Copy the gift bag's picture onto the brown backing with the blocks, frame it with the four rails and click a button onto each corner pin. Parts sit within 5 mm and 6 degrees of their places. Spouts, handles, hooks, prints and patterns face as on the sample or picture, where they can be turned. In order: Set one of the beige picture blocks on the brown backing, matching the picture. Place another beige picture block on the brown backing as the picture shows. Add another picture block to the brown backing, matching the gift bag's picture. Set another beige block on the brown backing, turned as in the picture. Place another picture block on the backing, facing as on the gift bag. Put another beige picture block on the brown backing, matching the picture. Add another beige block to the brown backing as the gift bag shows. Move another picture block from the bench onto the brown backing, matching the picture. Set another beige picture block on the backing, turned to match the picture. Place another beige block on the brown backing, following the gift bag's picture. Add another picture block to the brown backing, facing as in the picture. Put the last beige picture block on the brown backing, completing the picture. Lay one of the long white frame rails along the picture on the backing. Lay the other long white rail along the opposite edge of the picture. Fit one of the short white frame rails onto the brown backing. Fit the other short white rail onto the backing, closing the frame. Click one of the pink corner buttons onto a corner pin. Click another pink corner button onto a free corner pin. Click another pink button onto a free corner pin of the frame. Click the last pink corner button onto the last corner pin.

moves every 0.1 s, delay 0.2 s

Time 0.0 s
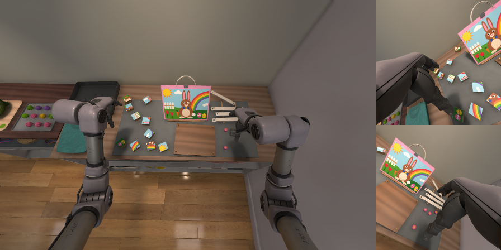C565 R552635314500600500500500600096t515488623i526605624m505606625r484606622l460602603e582642240 L416640329500600500500500400096t515512623i526395624m505394625r484394622l460398603e420641241 E501564

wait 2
R498501499500500502500
R495502499501500504500
R492503498501500507500
R488503496501500510500
R485503494501501514500
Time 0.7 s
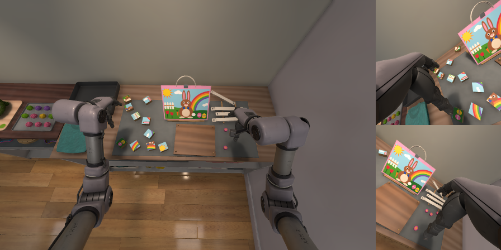C565 R550635314496600501500499600096t515488623i526605624m505606625r484606622l460602603e582643239 L416640329500600500500500400096t515512623i526395624m505394625r484394622l460398603e420641241 E501564

R481503492501502518500
R479501489500502521500
R476499487498502525500
R475496484496503529500
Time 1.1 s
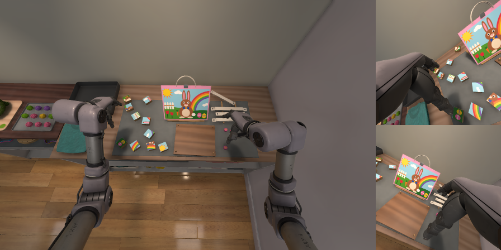C565 R542636311475597502502498600096t515488623i526605624m505606625r484606622l460602603e585644234 L416640329500600500500500400096t515512623i526395624m505394625r484394622l460398603e420641241 E501564

R474492481493505533500
R476486478490506537500
R478480476486507540500
R483475476481508543500
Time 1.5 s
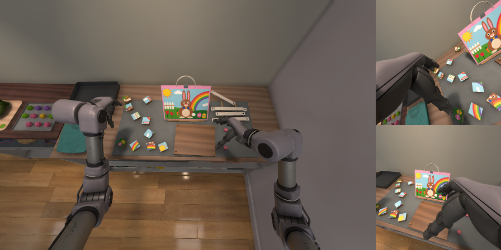C565 R530633304436577497506508599096t515488623i526605624m505606625r484606622l460602603e590645226 L416640329500600500500500400096t515512623i526395624m505394625r484394622l460398603e420641241 E501564

R489469477477509547500
R498465481472511549500
R508463486467511550500
R518463493463512552500
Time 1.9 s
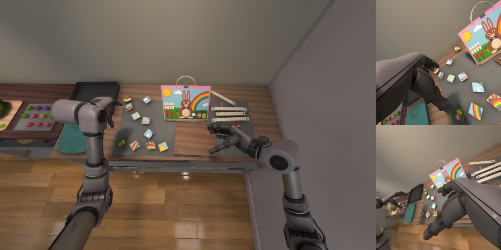C565 R523619294403523493503540591096t515488623i526605624m505606625r484606622l460602603e597644214 L415640329500600500500500400096t515512623i526395624m505394625r484394622l460398603e420641241 E501564

R528467501460513552500
R539474509455513554500
R548484516452513554500
R555497521450514555500
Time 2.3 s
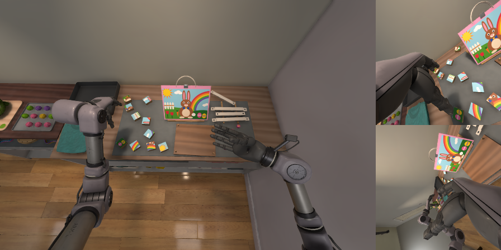C565 R532602293413455518472576559096t515488623i526605624m505606625r484606622l460602603e606639202 L415640329500600500500500400096t515512623i526395624m505394625r484394622l460398603e420641241 E501564

R558512522451515553500
R560527522449516553500
R560541519449517553500
R558553513450519552500
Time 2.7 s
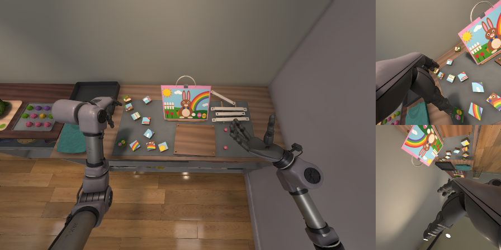C565 R557602304467441574422561515096t515488623i526605624m505606625r484606622l460602603e613632191 L415640329500600500500500400096t515512623i526395624m505394625r484394622l460398603e420641241 E501564

R553562505452520549500
R546567495454521545500
R541571487455523543500
R534569478458524539500
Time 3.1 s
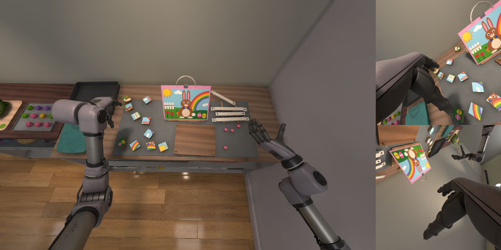C565 R582627310515503599401503515096t515488623i526605624m505606625r484606622l460602603e620624183 L415640329500600500500500400096t515512623i526395624m505394625r484394622l460398603e420641241 E501564

R528566471461524536500
R523561466463524532500
R517555463466523527500
R512547462469522523500
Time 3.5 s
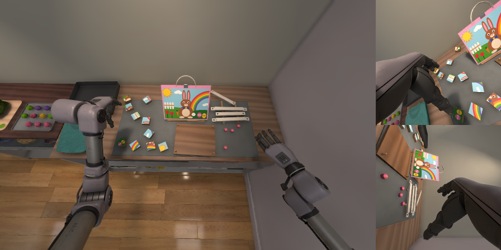C565 R597658299524569569421472555096t515488623i526605624m505606625r484606622l460602603e625615178 L416640329500600500500500400096t515512623i526395624m505394625r484394622l460398603e420641241 E501564

R509540463473520519500
R507533465476519516500
R504526469479516513500
R502520474483513510500
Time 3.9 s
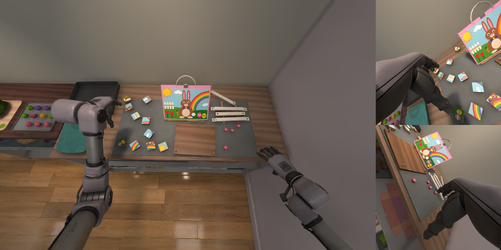C565 R601677284513594531448480583096t515488623i526605624m505606625r484606622l460602603e628608176 L416640329500600500500500400096t515512623i526395624m505394625r484394622l460398603e420641241 E501564

R502514480488509507500
R501509486492506505500
R501504493495503502500
hold
